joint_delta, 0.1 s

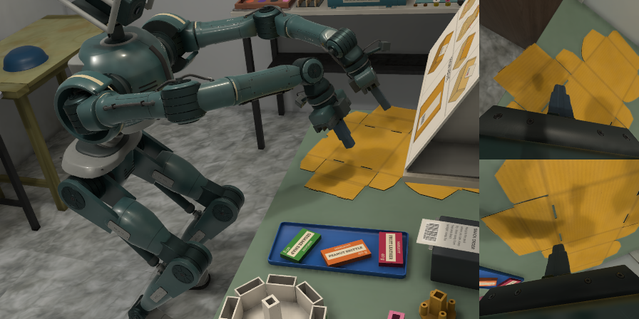R joints 103 11 -105 62 -93 68 -112, 654 -52 813, 43 2 -90, 22 97 12, 0. L joints 95 20 -95 57 -105 66 59, 710 156 809, 53 1 -85, 26 -95 15, 0. Torso joints 183. Base. Camera 907 -1183 1529, -37 76 -53, 92 36 -14

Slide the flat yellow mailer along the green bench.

R504500505498502507497501 L501500511499496510496501 T477 B500500500
